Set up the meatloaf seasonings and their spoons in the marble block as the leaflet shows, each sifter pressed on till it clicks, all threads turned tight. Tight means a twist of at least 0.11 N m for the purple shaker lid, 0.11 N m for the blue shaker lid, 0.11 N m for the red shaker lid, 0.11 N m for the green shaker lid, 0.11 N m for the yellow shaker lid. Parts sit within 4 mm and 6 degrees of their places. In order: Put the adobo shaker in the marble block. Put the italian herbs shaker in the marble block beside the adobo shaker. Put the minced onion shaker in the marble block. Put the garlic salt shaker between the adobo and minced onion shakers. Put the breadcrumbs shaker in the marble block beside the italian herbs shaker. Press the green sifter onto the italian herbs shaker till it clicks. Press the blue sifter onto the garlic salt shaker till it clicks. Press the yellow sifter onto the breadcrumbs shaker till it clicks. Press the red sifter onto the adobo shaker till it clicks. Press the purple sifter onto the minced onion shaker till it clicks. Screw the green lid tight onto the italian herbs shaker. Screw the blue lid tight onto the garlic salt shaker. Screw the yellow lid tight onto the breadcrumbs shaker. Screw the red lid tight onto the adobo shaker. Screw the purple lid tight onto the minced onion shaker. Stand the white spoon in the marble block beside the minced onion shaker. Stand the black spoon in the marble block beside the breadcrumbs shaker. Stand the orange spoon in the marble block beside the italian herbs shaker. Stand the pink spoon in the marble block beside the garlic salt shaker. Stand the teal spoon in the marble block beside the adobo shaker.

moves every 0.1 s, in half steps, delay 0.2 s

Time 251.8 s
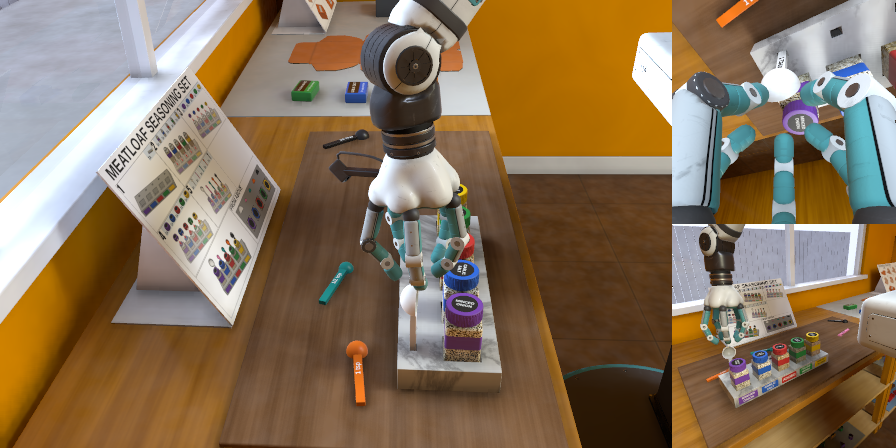C532 R521621417511599489599491513038t500469648i533490647m517523646r488517646l467489646e584492459

Rt500508499m503504500r498503500
Rt500508498
Rr498503499
Rt500503499
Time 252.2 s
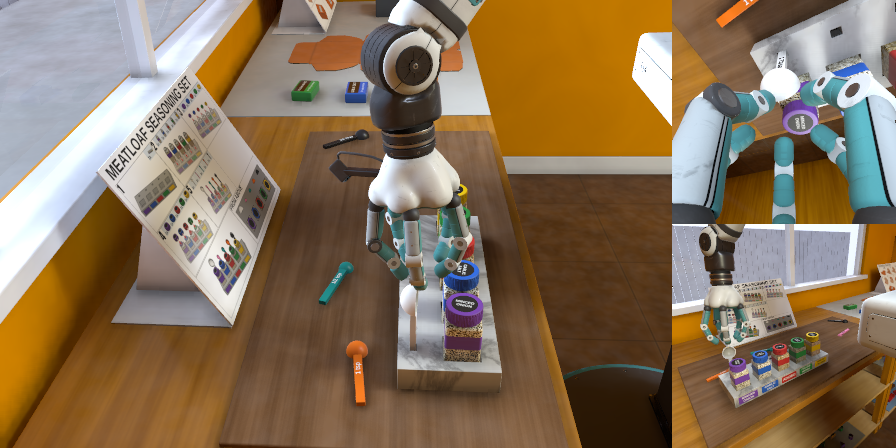C532 R521621417511599489599491513038t500477648i533490647m520527646r486520646l467489646e584492459

Rr498503500
Rr497504501
Rr497505501
Rr497504501
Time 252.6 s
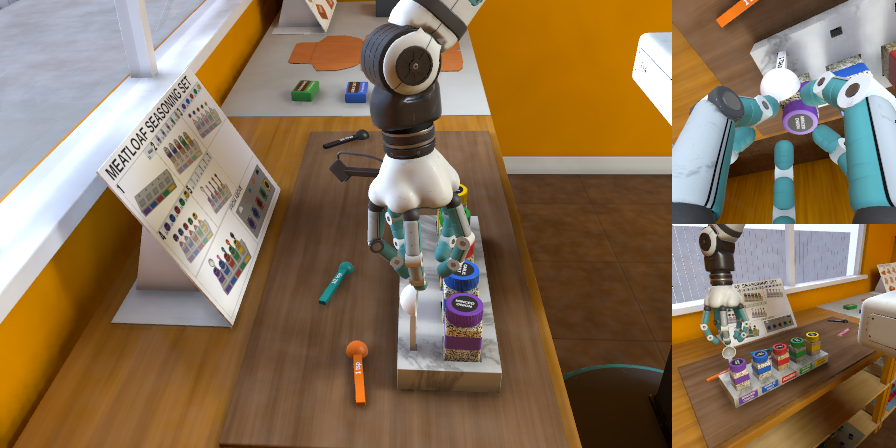C532 R521621417511599489599491513039t500480647i533490647m520528646r484523646l467489646e584492459

R503498503500506500500r497504501
R501496503502542501500
R501494503504578501500
R502494501504592501500
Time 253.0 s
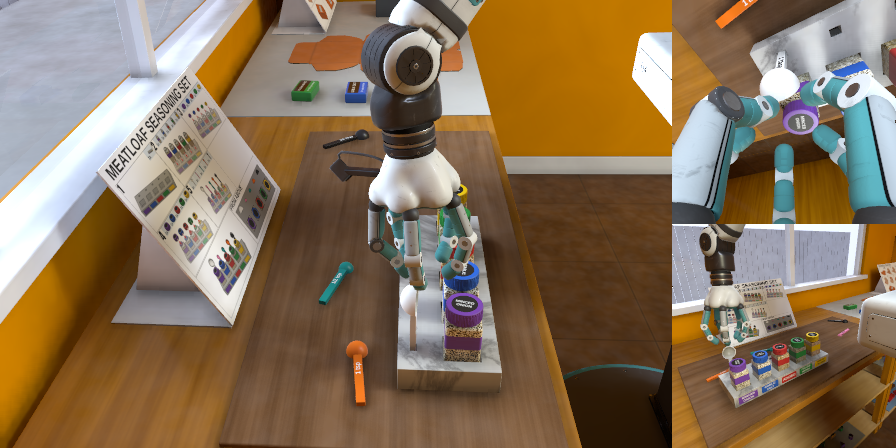C532 R521621417509599489600491499043t500480647i533490647m520528646r480527647l467489646e585492459

R500494500504594501500
R500496500504592501500
R502496501504590499500
R500496500504588499500
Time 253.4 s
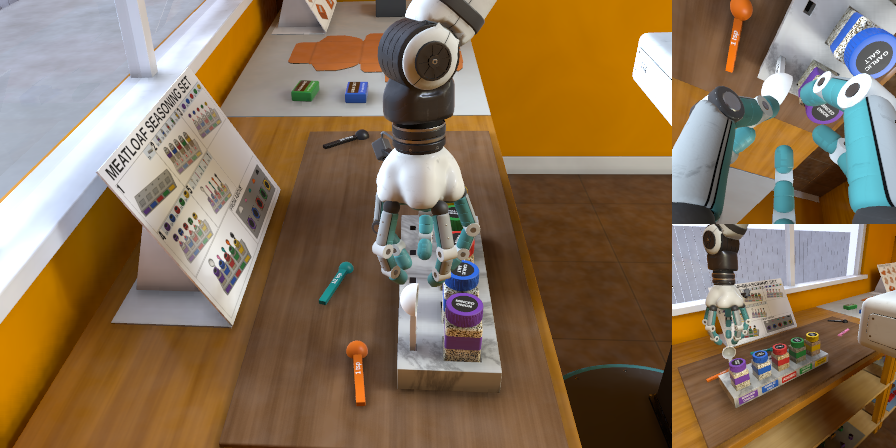C532 R520620417500599489575492435043t500480647i533490647m520528646r480528647l467489646e588489459

R499498502504588499500
R499498502503588497500
R500498500503590497500
R500500500503590497500
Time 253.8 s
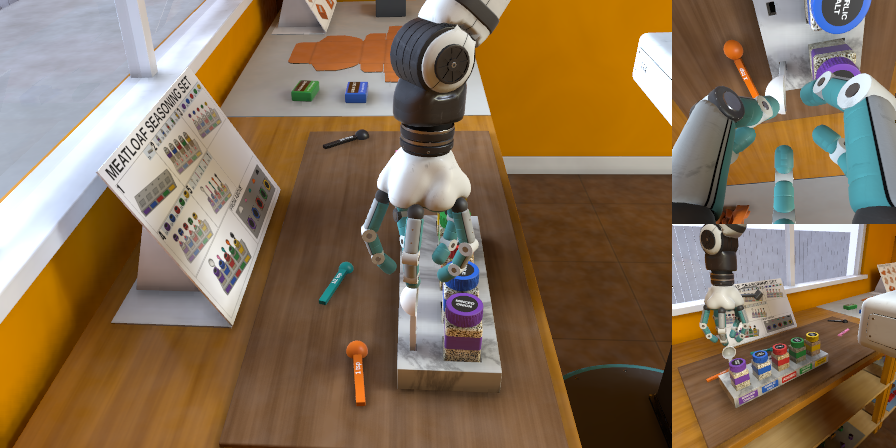C532 R520620417495600493518494402043t500480647i533490647m520528646r480528647l467489646e589489458

R500500500503590497500
R499500502501592496500
R499502502501596496500
R499502502499598497500
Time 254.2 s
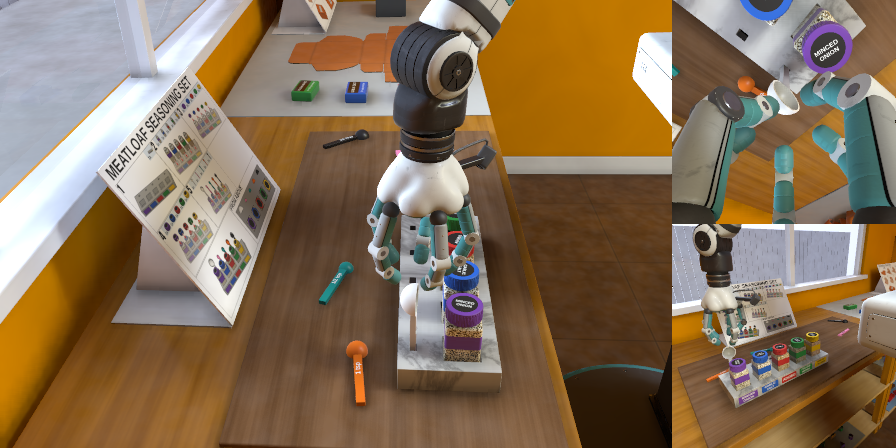C532 R519620417495600499451497413043t500480647i533490647m520528646r480528647l467489646e588490456

R498504499499598497500
R499504502499598496500
R499504502497598495500
R499502502497586497500
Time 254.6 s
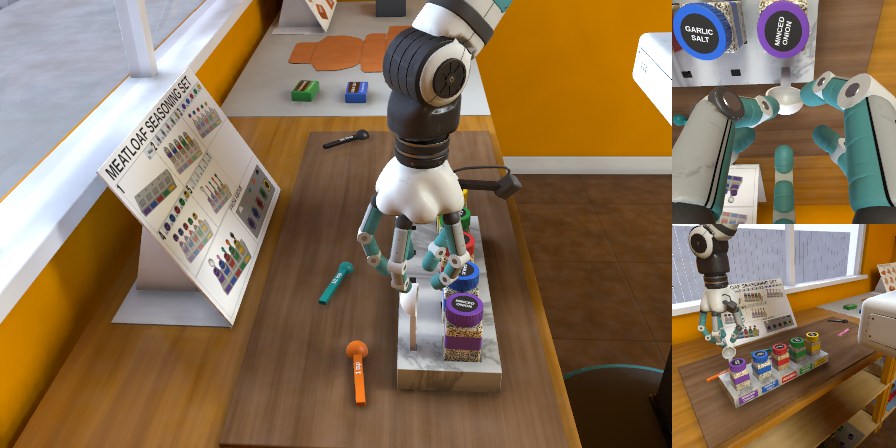C532 R519622417499600501405499470043t500480647i533490647m520528646r480528647l467489646e586492455

R499500502498548499500
R502498501
hold
hold
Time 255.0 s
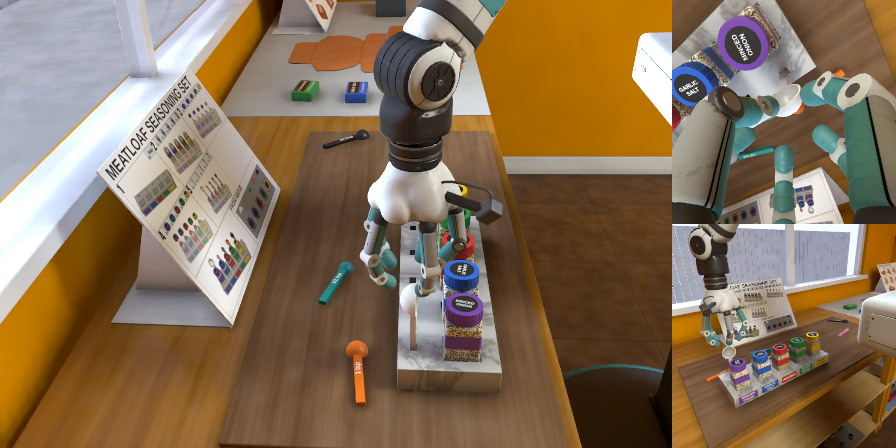C532 R518622417500600500400500510043t500480647i533490647m520528646r480528647l467489646e585493455

R501518503
R501540503
R501550503
R504550501
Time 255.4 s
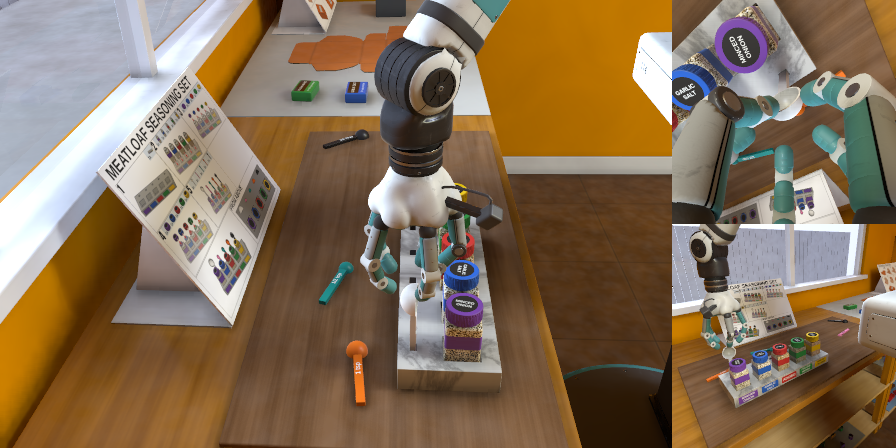C532 R518627417500600500400500509043t500480647i533490647m520528646r480528647l467489646e583495454

R504544501
R502534501
R501518503
R501504503
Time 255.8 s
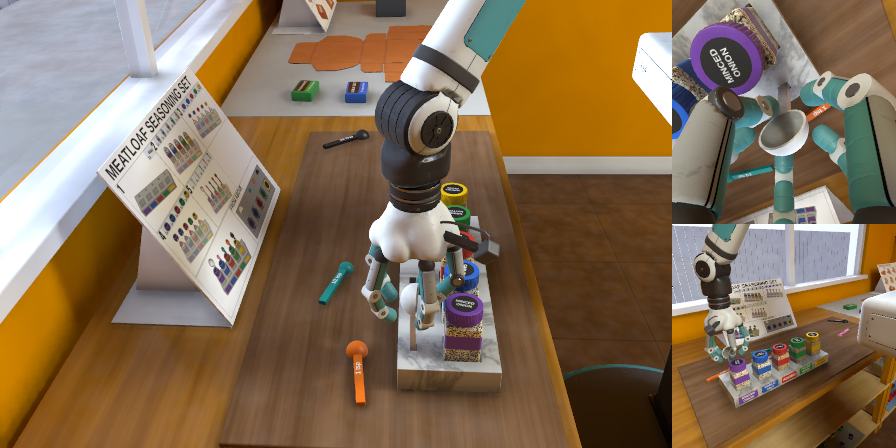C532 R518637417500600500400500509043t500480647i533490647m520528646r480528647l467489646e580500452

hold
hold
Rt500505500i496501500m498497501r502497501l504501500
hold
Rt500505500
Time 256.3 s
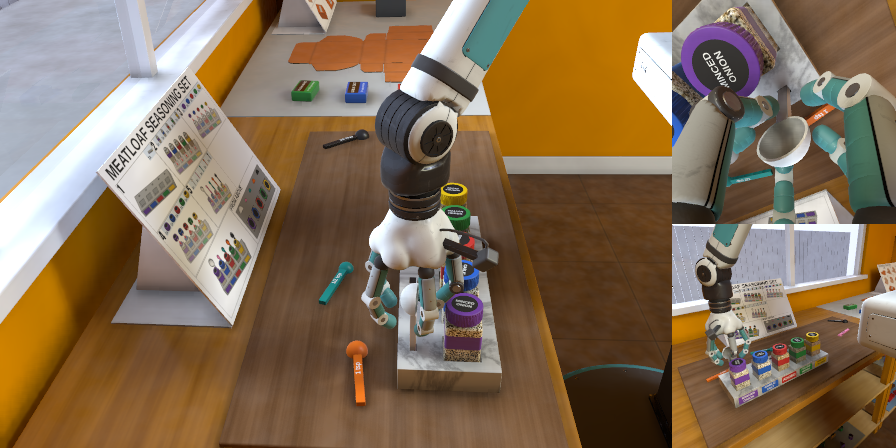C532 R518638417500600500400500509042t500481647i532490647m520528647r480528647l468490646e579501452

Rt500505500m498497501r502497501
hold
Rt500502500m498497500r502497500
Rm498497500r502497500
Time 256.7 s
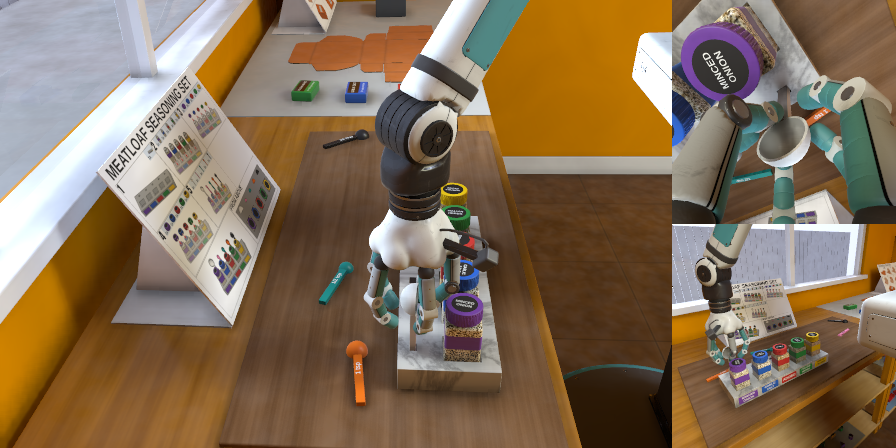C532 R518638417500600500400500509033t500487647i529491647m518524648r482524649l471490646e579501452

Rr502497500
Rm498497500r502497500
Rm498497500r502497500
Rr502497500
Rm498497500r502497500
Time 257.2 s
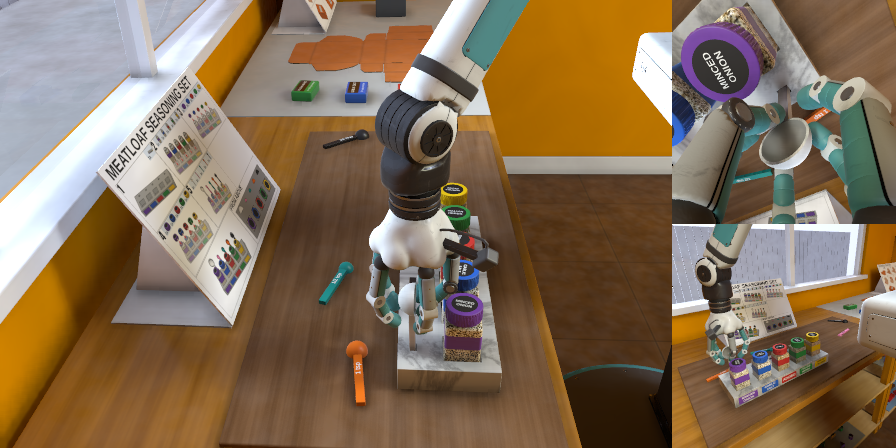C532 R518638417500600500400500509027t500488647i529491647m515521648r485521649l471490646e579501452

Rm498497500r502497500
Rm498497500r502497500
Rm498497500r502497500
Rm498497500r502497500
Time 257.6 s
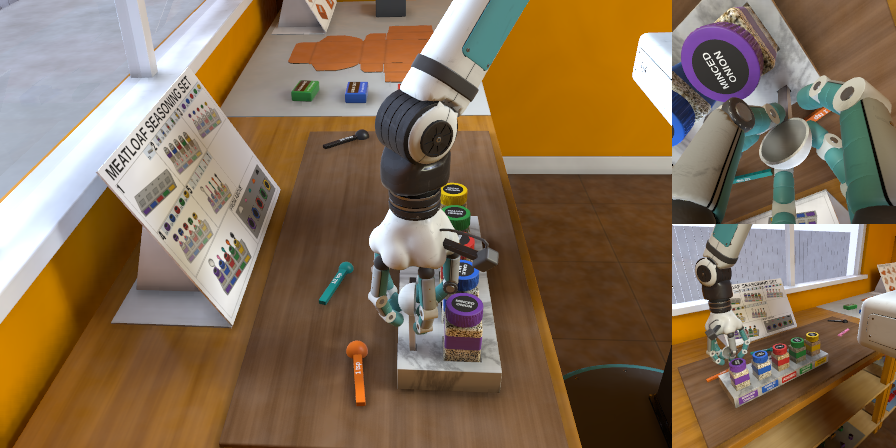C532 R518638417500600500400500509021t500488647i529491647m513518648r487518649l471490646e579501452

Rm498497500r502497500
Rm498497500r503497499
Rm498497500r503496499
Rm498497499r503496498
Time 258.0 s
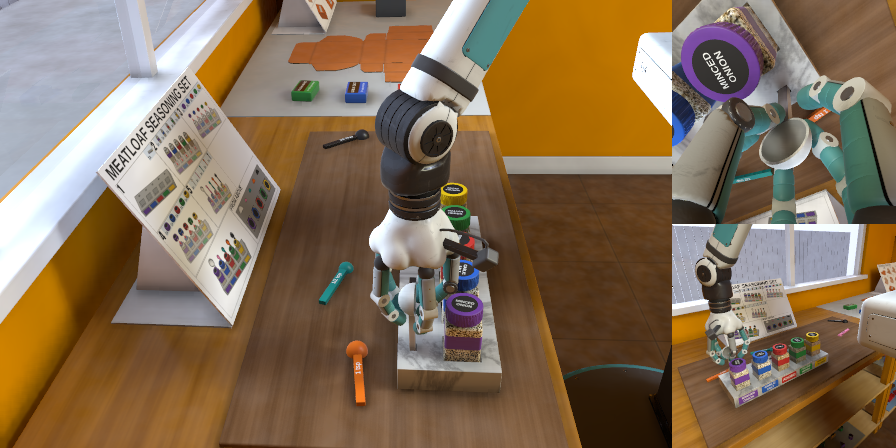C532 R518638417500600500400500509016t500488647i529491647m511515648r489514649l471490646e579501452

Rm497496499r503496498
Rm497496498r503495498
Rm497496498r503496498
Rt500501499m497496498r503496498
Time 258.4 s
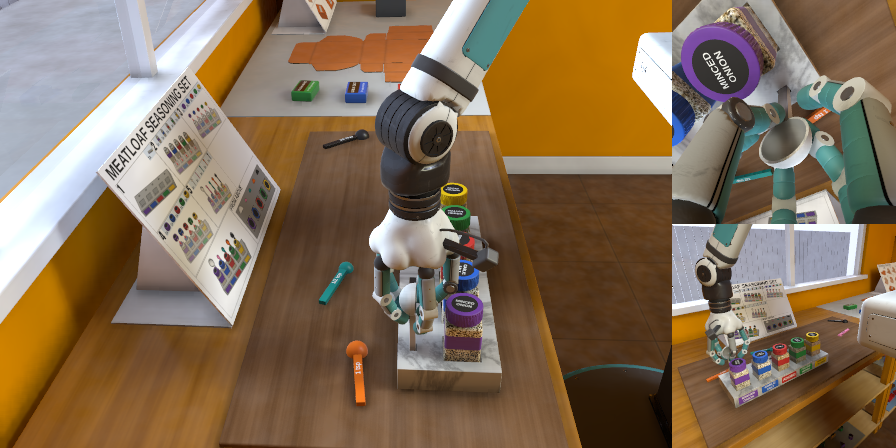C532 R518638417500600500400500509010t500487647i529491647m508511648r493510647l471490646e579501452

R501498503500494500500t500502499r503496498
R501498503500488500500t500503498r504496498
Rt500504499
R502498501r505496497
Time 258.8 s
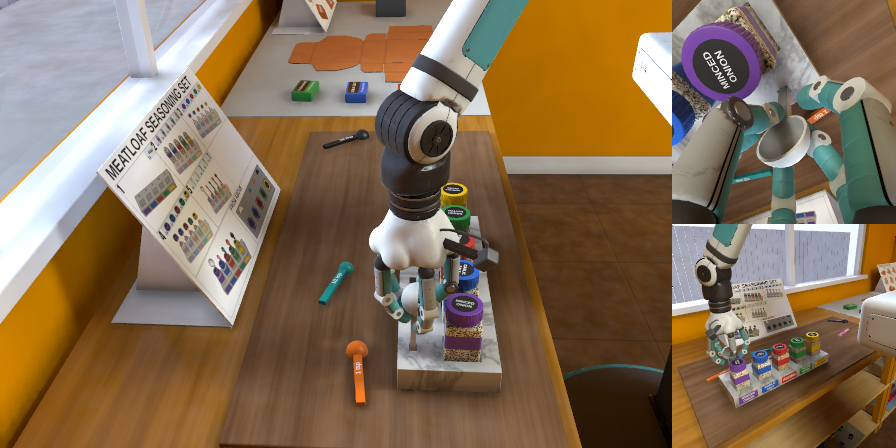C532 R518638417500600500400500506008t500487647i529491647m508509647r493508647l471490646e579501452

Rt500505499r506495496
Rt500505498
Rt500497499i504499500m501503500r499503500l496499500
R501498503
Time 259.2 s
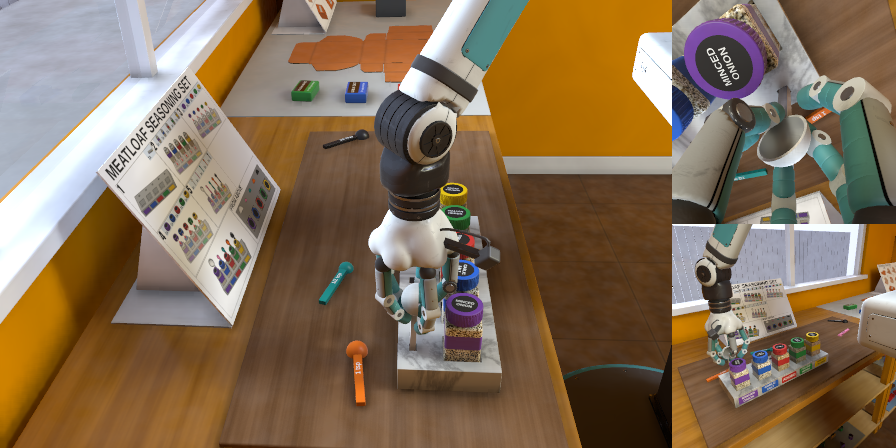C532 R518638417500600500400500504007t500488648i529491647m508509647r494508647l471490646e579501452

Rt500496499m501503500r498503500
Rt500496499m501503500r498503500
Rt500494500m502503500r498502500
Rt500496501m502503500r498503500
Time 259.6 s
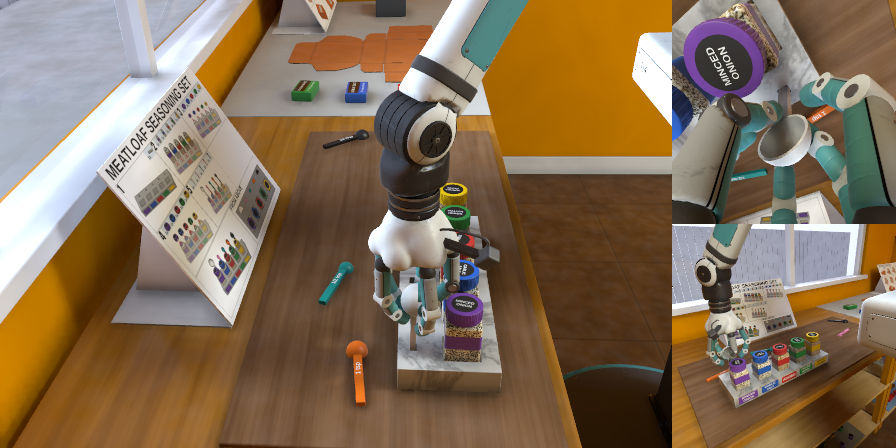C532 R518638417500600500400500504013t500484646i533490647m509512647r493511647l467490646e579501452

Rt500498501m502503500r498503500
Rm502503500r498503500
Rm502503500r498503500
Rm502503500r498503500
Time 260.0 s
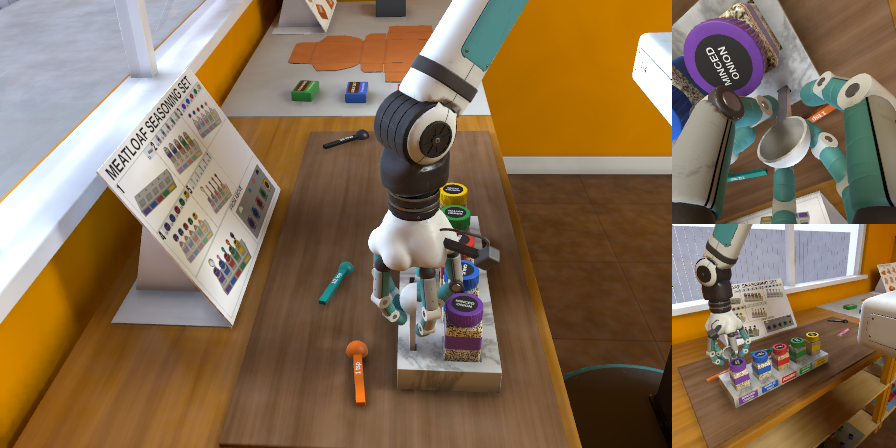C532 R518638417500600500400500504021t500480647i533490647m511515647r491514646l467489646e579501452

Rm502503500r498503500
Rm502503500r498503500
Rm502503500r498503500
R502496501m502503500r498503500
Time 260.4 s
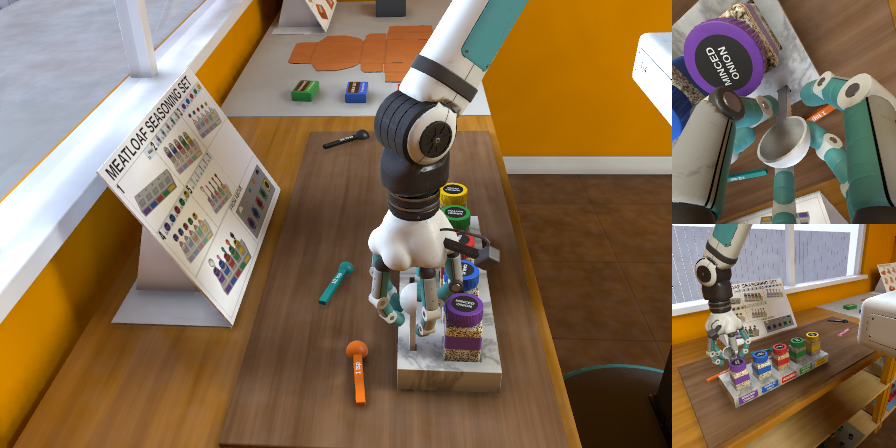C532 R518638417500600500400500504026t500480647i533490647m513518647r488517646l467489646e579501452

R502480501m502503500r498503500
R504462501r498503500
R506444502m502503500r498502500
R508432501r498502500
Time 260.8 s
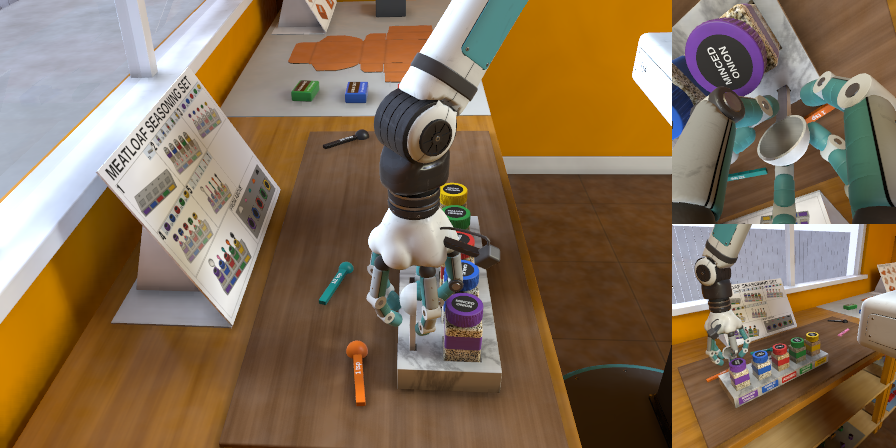C532 R518635417500600500400500504032t500480647i533490647m516522647r486520646l467489646e581499453

R515432501m502503500r498503500
R518442502m502503500r498503500
R512466502m502503500r497503500
R506488502m502503500r497503500
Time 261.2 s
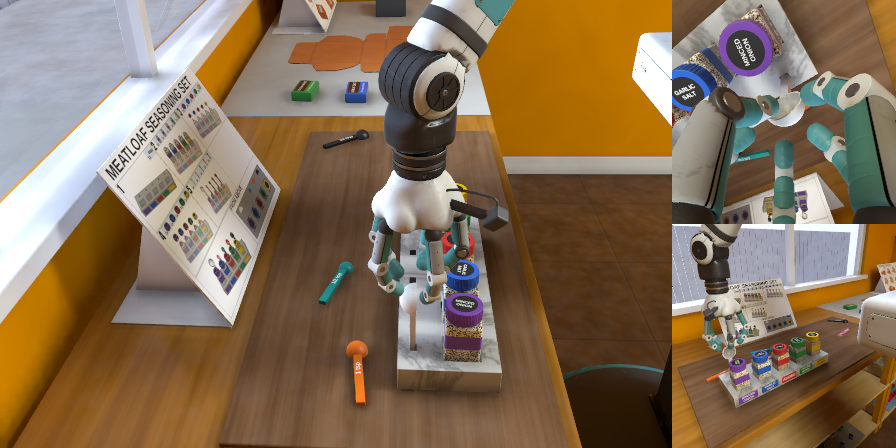C532 R520622416500600500400500504037t500480647i533490647m518524647r484523646l467489646e587491456

Rr497504500
hold
R503498505t500492500i494502500m497496500r502497500l506502500
R499502529500496500500t500489500i497501500m499498500r501499500l503501500
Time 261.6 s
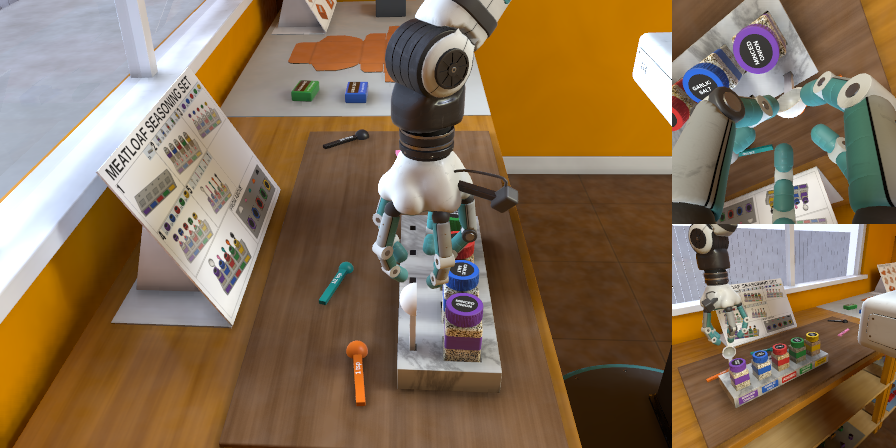C532 R521619416500600500400500504042t500480647i533490647m520527647r481527646l467489646e588490456

R493508559500494500500t500487500i501499500m501501500r499501500l499499500
R487514589500492500500
R486518611500490500500l497499500
R486520624499488502500
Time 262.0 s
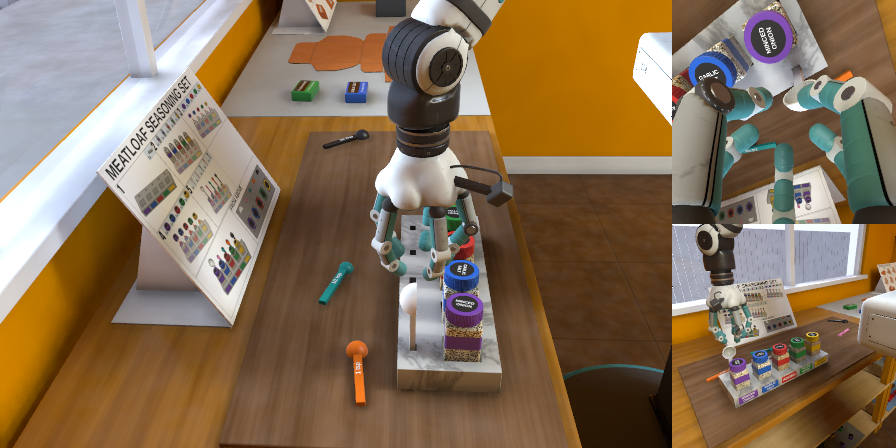C532 R520621425500600500400500501049t500468647i531490647m519526647r481527646l469490647e587489461

R486522628499486502500
R484522630500486500500
R484522630502484501500
R484522630502482501500
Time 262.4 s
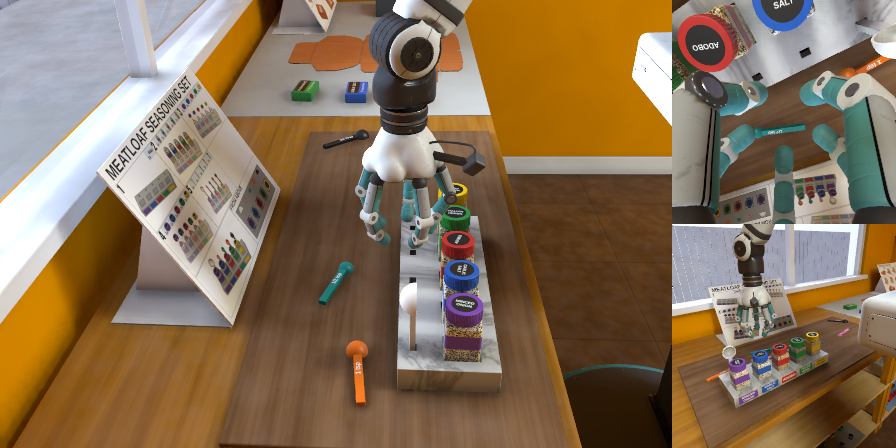C532 R516626452500600499400500491053t500465647i533489647m520528647r480528646l467489647e583489473

R484522630502484501500
R483520632502484501500
R483520632502482501500
R484522630502482501500
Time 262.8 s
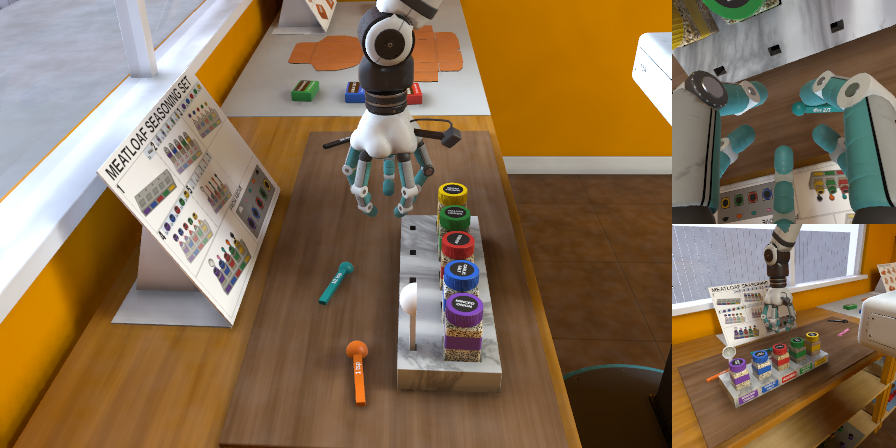C532 R512631481500600499402500478054t500465647i533489647m520528647r480528646l467489647e578491486

R484522630502484501500
R484522630502484501500
R484522630502484501500
R484522630500484500500
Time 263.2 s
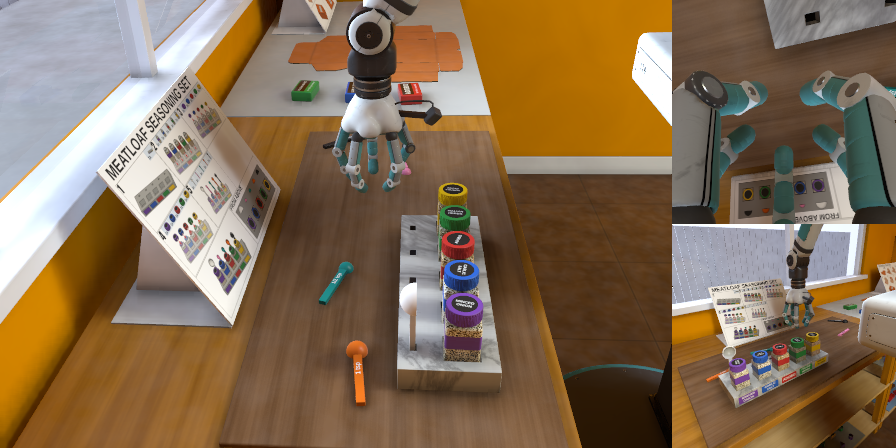C532 R509636510500600500406500466054t500465647i533489647m520528647r480528646l467489647e574497500

R484522630499484502500
R485522628501486503500
R484520623502488501500
R485518607502490501500
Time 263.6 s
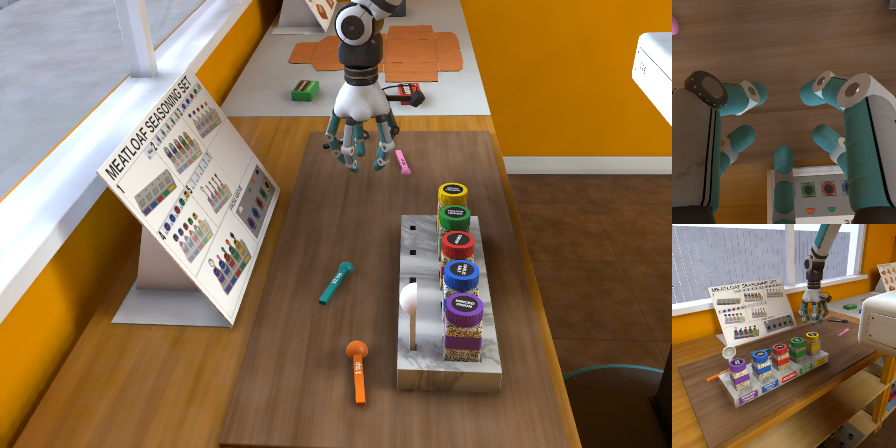C532 R505641538500600499411499454054t500465647i533489647m520528647r480528646l467489647e571507515

R489514583502494501500
R495506545
R500500513
hold
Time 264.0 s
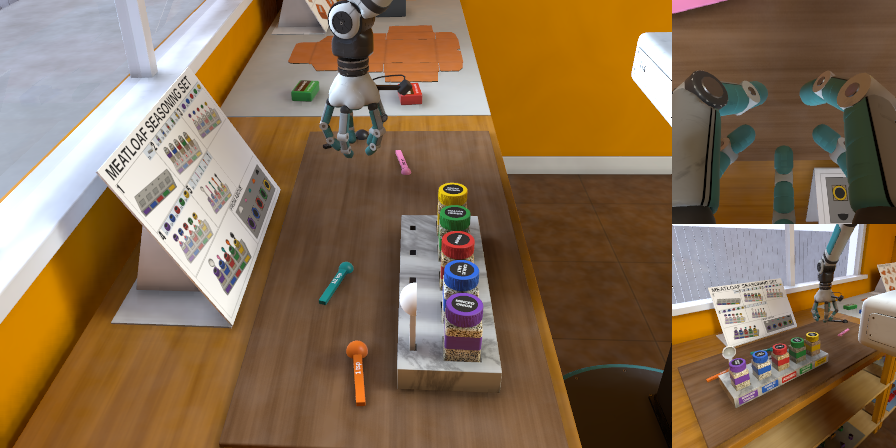C532 R502645560500600499414500449054t500465647i533489647m520528647r480528646l467489647e570516524

hold
hold
hold
R501498498
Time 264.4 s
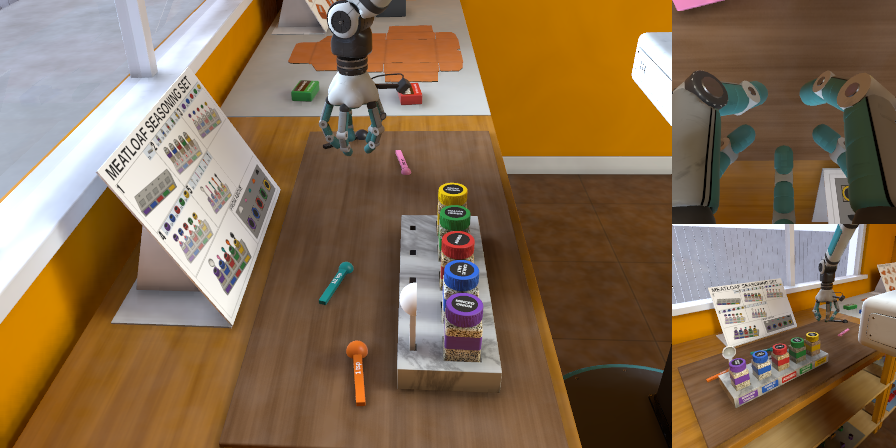C532 R502645560500600500414500449054t500465647i533489647m520528647r480528646l467489647e570516524

hold
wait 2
R503498499 B500496500
B500486500
R502498501500498500500 B500471501
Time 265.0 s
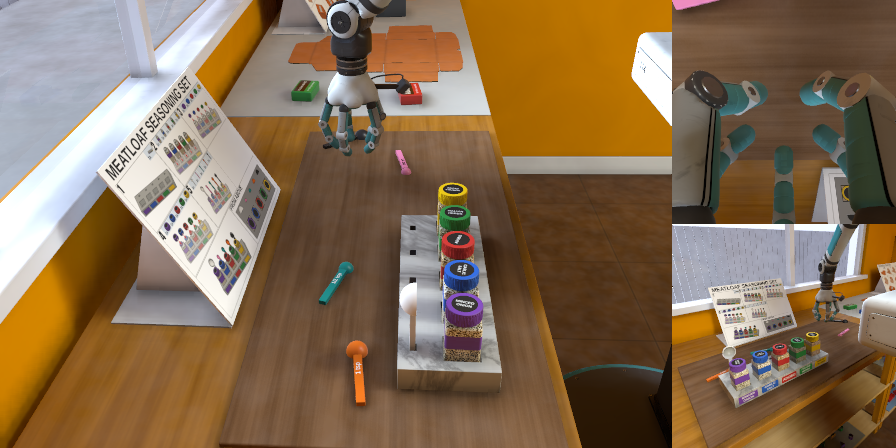C532 R502645560500600500414500449054t500465647i533489647m520528647r480528646l467489647e570516524

B500458501
B499448501
B499443501
B500443501
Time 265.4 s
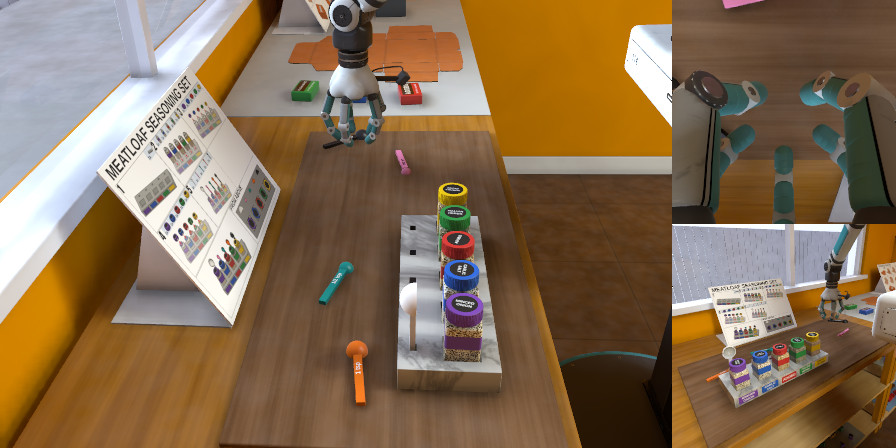C532 R503645577500600500415500448054t500465647i533489647m520528647r480528646l467489647e572516541

B500448501
R501498498 B500456501
B500468501
B500483501
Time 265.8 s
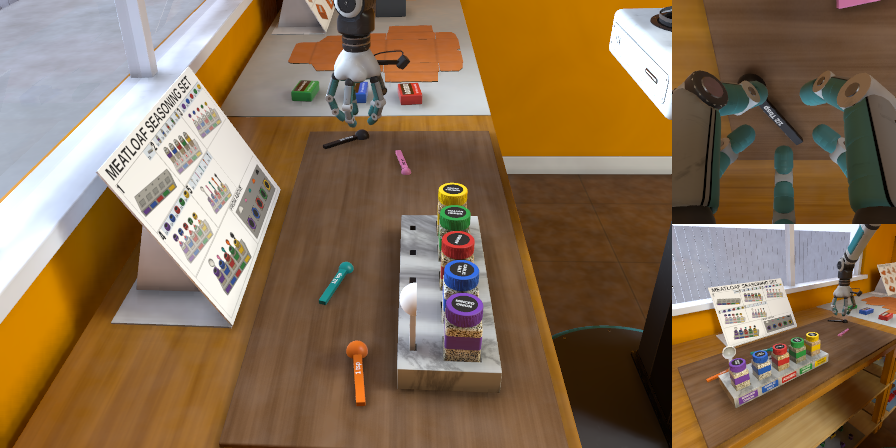C532 R505646600500600500415500448054t500465647i533489647m520528647r480528646l467489647e573516564

hold
hold
hold
hold
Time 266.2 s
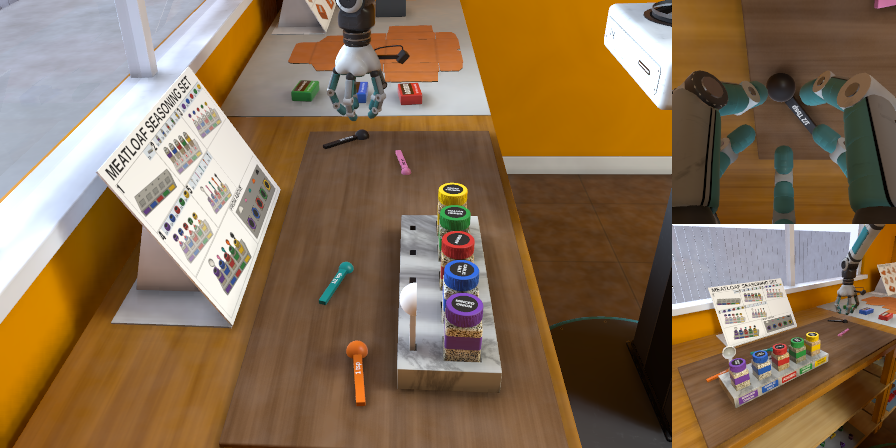C532 R505645603500600500415500447054t500465647i533489647m520528647r480528646l467489647e574515567

hold
hold
hold
hold
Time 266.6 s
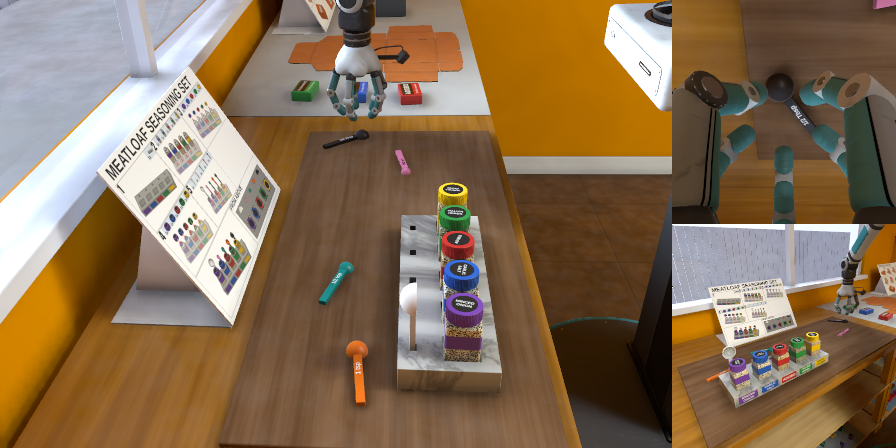C532 R505645603500600500415500448054t500465647i533489647m520528647r480528646l467489647e574516568

R504518501500498500500
R505540504500496500500
R507550504500496500500
R505550504
R504544501
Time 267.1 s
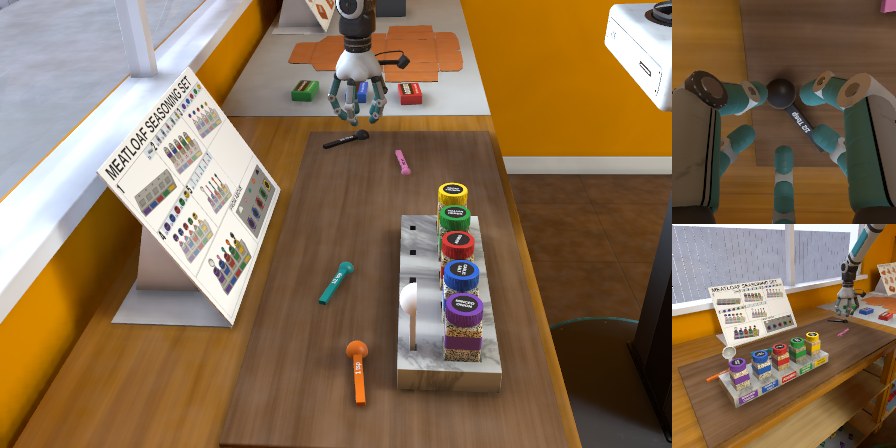C532 R506651604501600500416500446054t500465647i533489647m520528647r480528646l467489647e572520569

R503534499
R503516499
R503504499
R503504499500498500500
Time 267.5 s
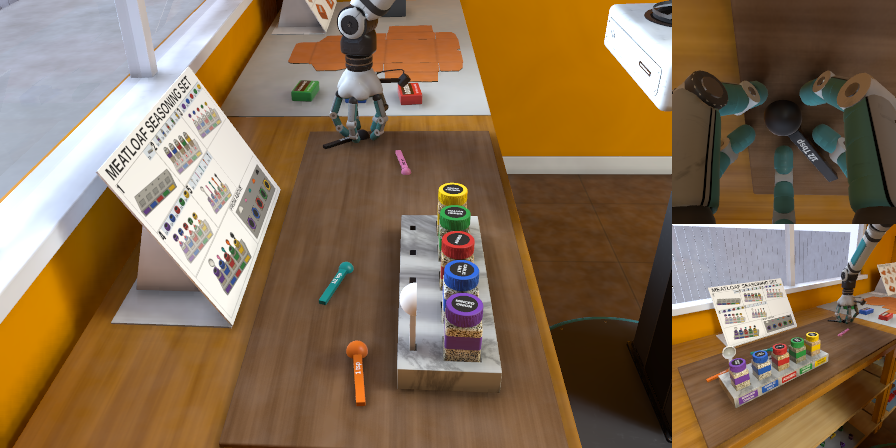C532 R506660604500600500416500445053t500465647i533489647m520528647r480528646l467489646e570525570

hold
Ri501500500m501501500
Rt500502500i498501500m499499500r501499500l501501500
Rt500506500i495502500m497496500r503496500l505502500
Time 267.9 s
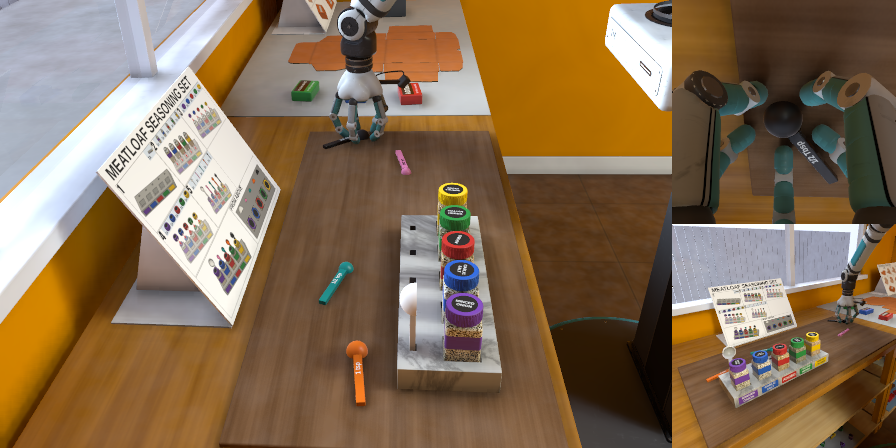C532 R506660604500600500417500445053t500465647i533489647m520528646r480528646l467489646e570526570

Rt500509500i491503500m495493500r505494500l508503500
Rt500512500i489503500m493491500r506492500l510503500
Rt500511500i489503500m493490500r507491500l511503500
Rt500511495i486505493m491488494r509488494l514505494
R503504499t500521488i472509482m483477483r517476483l528509483
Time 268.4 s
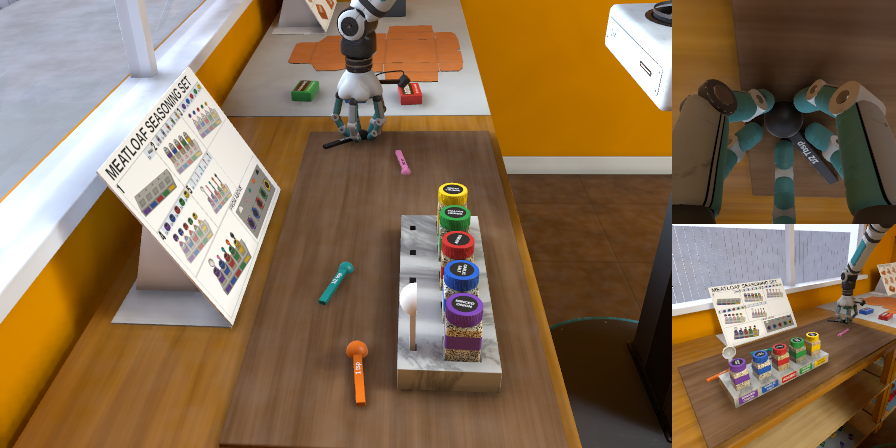C532 R506660604501600500417501445032t500477647i523493647m514520647r486520647l477492647e570526570

Ri476508485r515480485l523508485
R503498499t500520489i475508484m484478483r517479484l524508484
R503492499t500522487i472509480m482475479r518477480l527509480
R504484495t500521487
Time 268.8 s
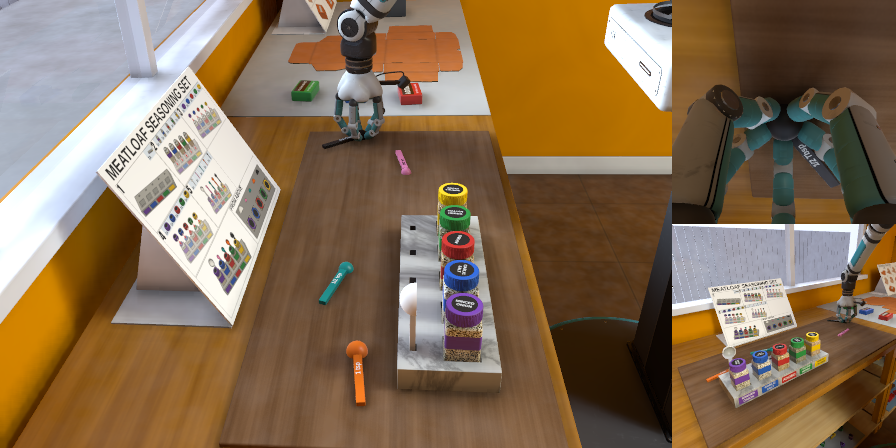C532 R506660604500600500417500445023t500481645i517494645m511516645r488515644l483494644e570526570

R511480474499504502500t500520488i473508481m483476481r518478482l526509482
R519478449499508502500i474508482m483477482r517479483l525508483
R528472423500510500500
R535468402501514498500t500519489i475508483m484478483r516480484l524508484
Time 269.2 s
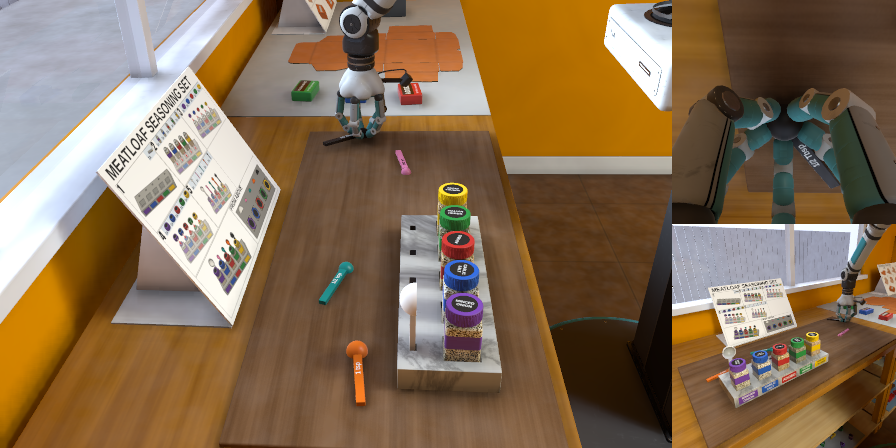C532 R508657598500600500415499447022t500481645i517494645m511516645r488515644l483494644e571520567

R539466389500516500500t500518489r516481484l523508484
R541464383500518500500t500518490i476507484m485479484r516482485
R543462384500520500500t500517490l522507485
R541462383498522499500r516482486
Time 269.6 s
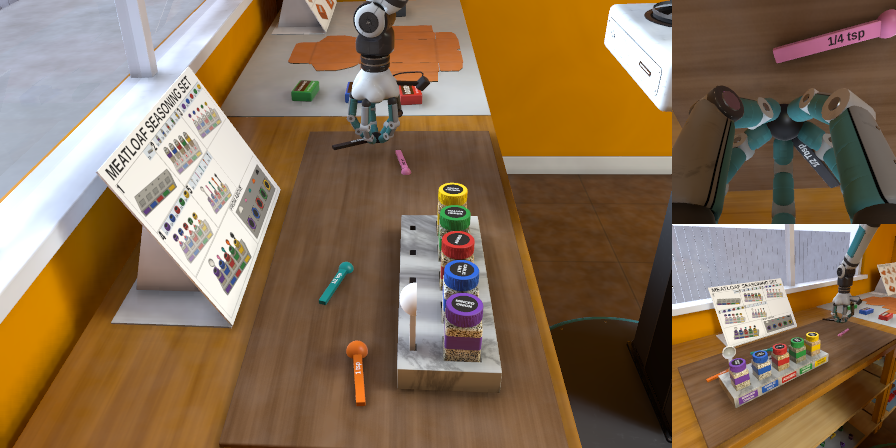C532 R516650575500600501409500458022t500481645i517494645m512516645r488515644l483494645e574506555

R541462383498522499500
R543464386498522499500i477507485m485480484r515483486
R543464386498524499500
R541464385498524499500
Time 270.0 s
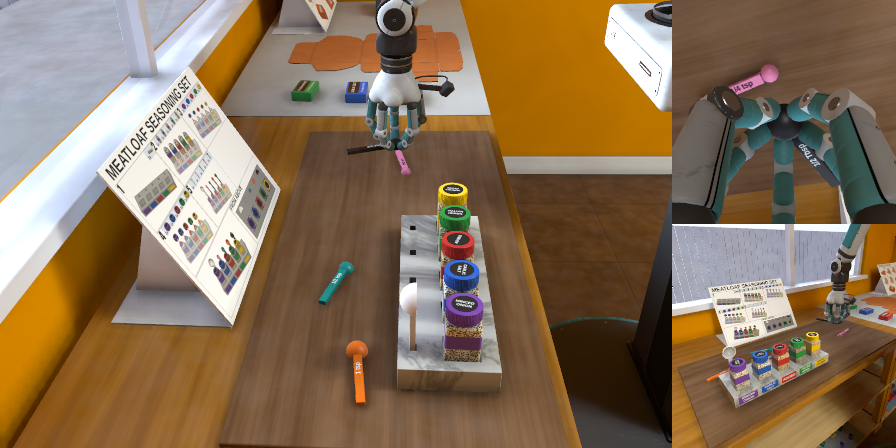C532 R525642549499600501404500474022t500481645i517494645m512516645r488515645l483494645e581494540

R541464383498524499500
R541462383498524499500
R541462385498524499500t500517491m485481485r516484487l521507486
R541464385498522499500
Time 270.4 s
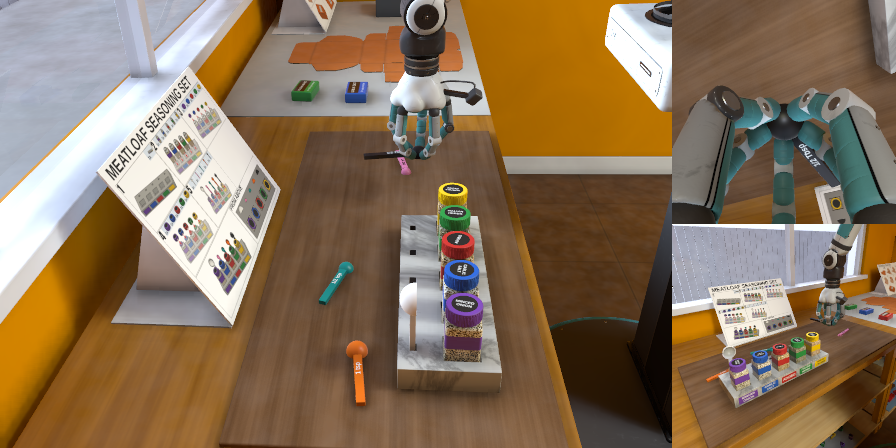C532 R533634523499600501400499492022t500481645i517494645m512516645r488515645l483494645e589486527

R541464385498522499500
R541462385499522497500i478506486r515484487l521506486
R541464385499520497500t500516491m486482487l520506487
R539466382498520499500t500515491i479506487r515485488
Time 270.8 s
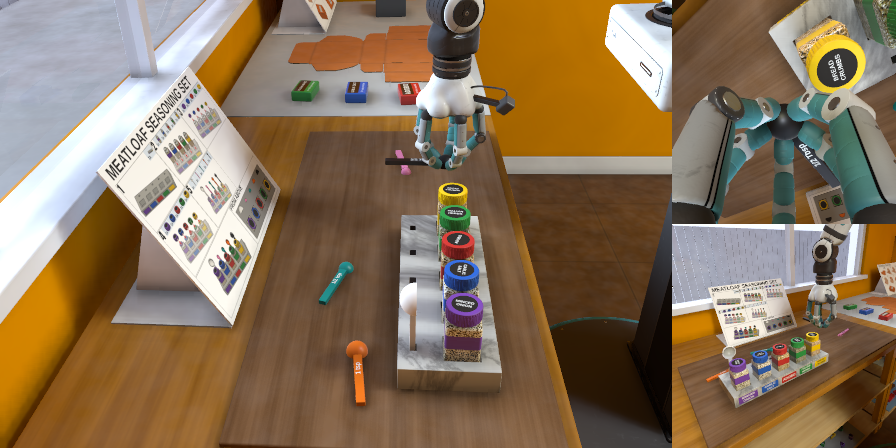C532 R542626497500600501400500509022t500481646i517494645m512516645r489515645l483495645e599480516

R538478386498518499500i480506487m487483487
R535492396498514499500m486483487r514486489l519505488
R527518425498512499500i480506488
R515534456498508499500
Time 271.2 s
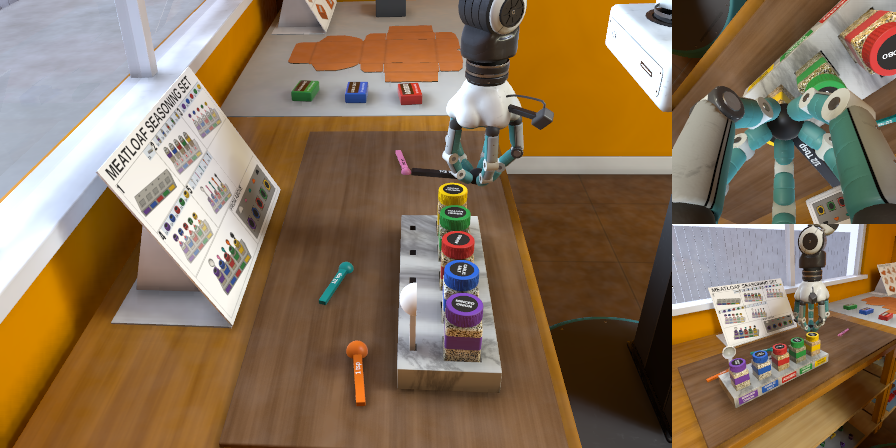C532 R551622472500600501403500523023t500481645i518494645m512516645r489516645l483495645e605480506

R506526483
hold
R502498501497500501500
hold
